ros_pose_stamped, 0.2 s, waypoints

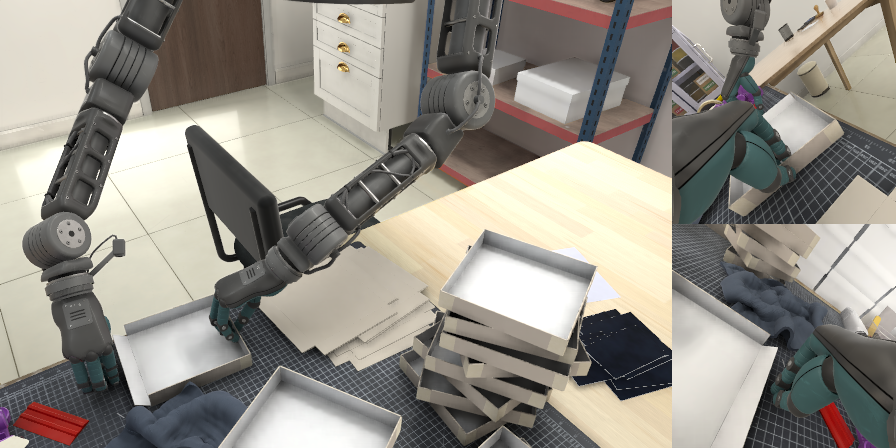R 652 -270 18, 9 6 -99, 82 56 11, 0, tips 14 39 124, 22 48 125, 4 49 125, -12 51 122. L 521 -113 20, 10 -20 -97, -43 87 -23, 0, tips 16 -40 124, 21 -52 126, 4 -51 124, -12 -48 121. Base. Camera 1172 143 714, -81 -10 -58, -13 99 0
right_pose: {position: {x: 0.6516, y: -0.2701, z: 0.0180}, orientation: {x: 0.468, y: 0.882, z: 0.048, w: 0.027}}
right_gripper: {position: 0.0000}
right_thumb: {thumb_x: 0.0140, thumb_y: 0.0390, thumb_z: 0.1239}
right_index: {index_x: 0.0217, index_y: 0.0480, index_z: 0.1248}
right_middle: {middle_x: 0.0038, middle_y: 0.0489, middle_z: 0.1246}
right_ring: {ring_x: -0.0122, ring_y: 0.0506, ring_z: 0.1218}
left_pose: {position: {x: 0.5209, y: -0.1131, z: 0.0205}, orientation: {x: -0.225, y: 0.968, z: -0.111, w: 0.023}}
left_gripper: {position: 0.0000}
left_thumb: {thumb_x: 0.0157, thumb_y: -0.0398, thumb_z: 0.1238}
left_index: {index_x: 0.0208, index_y: -0.0521, index_z: 0.1255}
left_middle: {middle_x: 0.0039, middle_y: -0.0511, middle_z: 0.1237}
left_ring: {ring_x: -0.0121, ring_y: -0.0477, ring_z: 0.1215}
base: {forward: 0.0000, left: 0.0000, turn_left: 0.000}

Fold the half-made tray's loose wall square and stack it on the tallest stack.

right_pose: {position: {x: 0.6445, y: -0.2710, z: 0.0170}, orientation: {x: 0.480, y: 0.876, z: 0.045, w: 0.024}}
right_gripper: {position: 0.0005}
right_thumb: {thumb_x: 0.0149, thumb_y: 0.0423, thumb_z: 0.1229}
right_index: {index_x: 0.0213, index_y: 0.0501, index_z: 0.1248}
right_middle: {middle_x: 0.0039, middle_y: 0.0495, middle_z: 0.1243}
left_pose: {position: {x: 0.5209, y: -0.1132, z: 0.0206}, orientation: {x: -0.225, y: 0.968, z: -0.111, w: 0.023}}
left_thumb: {thumb_x: 0.0172, thumb_y: -0.0547, thumb_z: 0.1183}
left_index: {index_x: 0.0199, index_y: -0.0410, index_z: 0.1208}
left_middle: {middle_x: 0.0041, middle_y: -0.0504, middle_z: 0.1234}
left_ring: {ring_x: -0.0115, ring_y: -0.0454, ring_z: 0.1200}
base: {forward: -0.0001, left: 0.0000, turn_left: 0.000}
